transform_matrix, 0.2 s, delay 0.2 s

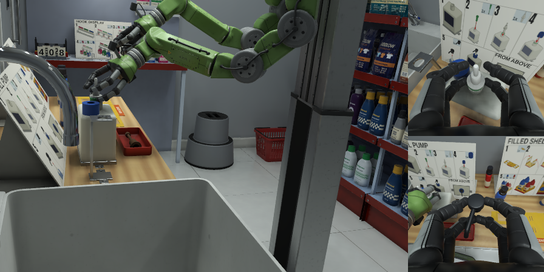R 569 -127 306, 74 18 -64, 24 -97 0, 23, tips 19 -19 146, 18 20 146, -18 5 141, -18 -5 141. L 635 96 203, 71 41 -57, 50 -87 0, 25, tips 18 20 147, 18 -20 146, -18 -23 147, -18 22 147. Base. Camera 538 1360 490, -18 -94 -31, -98 16 8
right matrix: 0.625 0.240 0.743 0.569 0.154 -0.971 0.184 -0.127 0.765 -0.001 -0.644 0.306; gripper: 0.023; thumb: 0.019 -0.019 0.146; index: 0.018 0.020 0.146; middle: -0.018 0.005 0.141; ring: -0.018 -0.005 0.141
left matrix: 0.493 0.500 0.712 0.635 0.286 -0.866 0.411 0.096 0.822 0.001 -0.570 0.203; gripper: 0.025; thumb: 0.018 0.020 0.147; index: 0.018 -0.020 0.146; middle: -0.018 -0.023 0.147; ring: -0.018 0.022 0.147
base: 0.000 0.000 0.000

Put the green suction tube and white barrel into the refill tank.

right matrix: 0.625 0.240 0.743 0.569 0.154 -0.971 0.183 -0.127 0.765 0.000 -0.644 0.306; gripper: 0.008; thumb: 0.019 0.018 0.124; index: 0.016 -0.028 0.115; middle: -0.018 -0.026 0.119; ring: -0.018 0.026 0.119
left matrix: 0.493 0.499 0.713 0.635 0.285 -0.867 0.410 0.096 0.822 0.001 -0.569 0.200; gripper: 0.052; thumb: 0.018 0.034 0.147; index: 0.018 -0.034 0.146; middle: -0.018 -0.017 0.142; ring: -0.018 0.018 0.142
